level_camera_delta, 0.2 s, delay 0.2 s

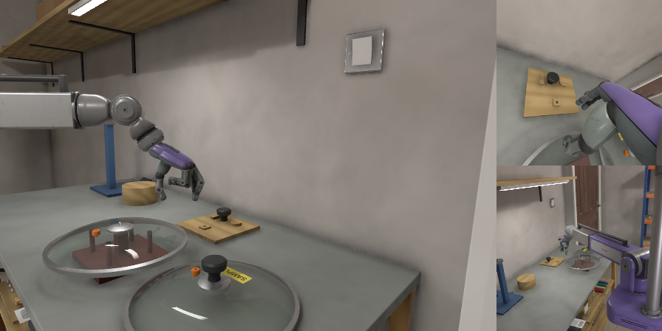R -165 195 756, 0 100 0, 99 0 11, 62, tips 15 9 122, 24 86 123, 6 86 123, -8 31 78, -18 32 70. Base. Camera 309, 0 15 99, 100 -2 0

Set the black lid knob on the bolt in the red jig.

R566515578500490500499t500500500i500500500m500500500r500500499l500500500 B500500500
